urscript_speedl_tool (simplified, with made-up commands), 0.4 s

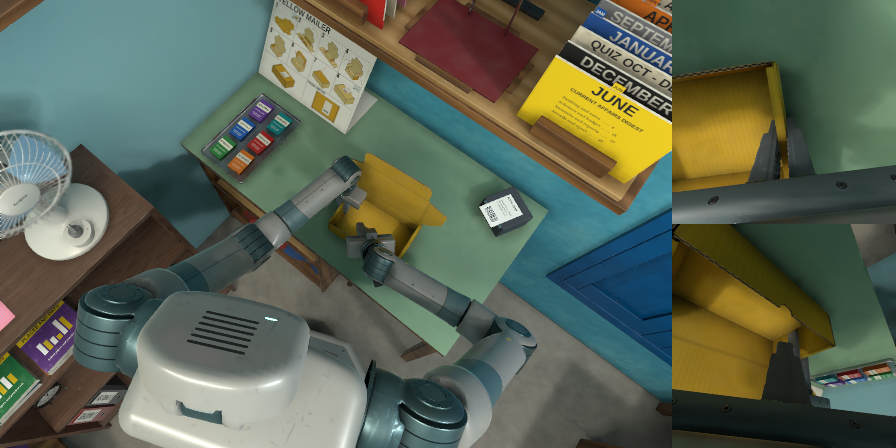R 77 1257 453, -14 75 65, -99 -10 -9, 0. L 29 1341 551, 0 100 0, -83 0 56, 9. Base. Camera 1369, 0 94 35, 100 0 0

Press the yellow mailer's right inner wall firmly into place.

right: speedl(in_tool([0.013, -0.108, -0.031, 0.24, 0.47, 0.46]), a=5)
right: rq_move(201)
left: speedl(in_tool([0.000, 0.000, 0.000, 0.00, 0.00, 0.00]), a=5)
left: rq_move(241)
set_base([0.000, 0.000, 0.000])
